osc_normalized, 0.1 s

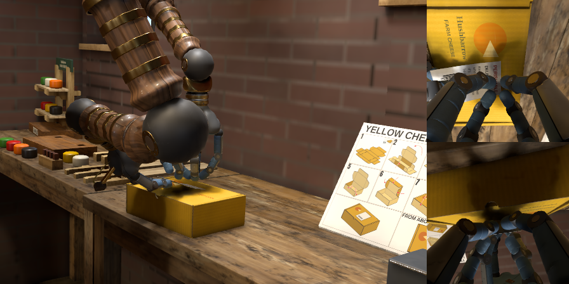R 448 70 116, 79 15 -59, 36 67 65, 24, tips 0 -11 179, 22 -2 176, 0 32 179, -32 0 179. L 541 94 119, 2 1 -100, 51 86 2, 18, tips 0 19 179, 18 0 178, 0 -18 178, -18 0 178. Base. Camera -165 -1270 452, 48 86 -16, 88 -48 4

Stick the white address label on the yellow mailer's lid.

[0.029, 0.004, -0.010, 0.000, 0.000, 0.000, 0.76, 0.000, 0.000, 0.000, 0.000, 0.000, 0.000, 0.000, 0.000, 0.000, 0.000, 0.000, 0.000, 0.000, 0.000, 0.000, 0.000, 0.000, 0.000, 0.79, 0.000, 0.000, 0.000, 0.000, 0.000, 0.000, 0.000, 0.000, 0.000, 0.000, 0.000, 0.000, 0.000, 0.000, 0.000]
